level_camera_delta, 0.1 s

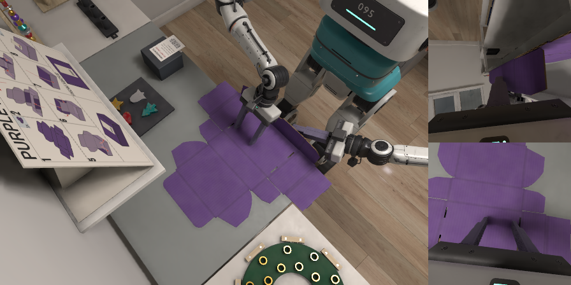R 105 946 466, -25 95 -20, -64 0 77, 69. L 270 907 462, -84 30 46, -48 1 -88, 0. Base. Camera 1767, 0 91 41, 100 0 0

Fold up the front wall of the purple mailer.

R501509501501500499501 L484495486497503496500 B500500500
